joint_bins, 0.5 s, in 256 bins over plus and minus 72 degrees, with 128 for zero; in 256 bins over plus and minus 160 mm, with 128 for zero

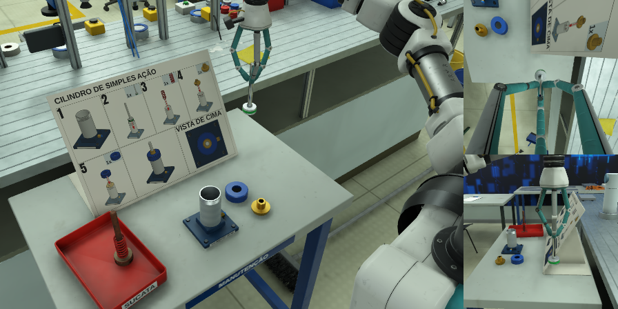R joints 116 42 -95 60 -82 104 -128, 662 -306 205, 0 0 -100, 83 -56 0, 7, tips 0 -10 198, 8 5 198, -9 5 199. Torso joints 273. Camera -2 392 742, 55 -53 -64, -68 -74 2

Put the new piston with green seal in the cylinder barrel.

132 125 132 155 137 129 160 0 128 129 128 128 127 128 129 128 128 128
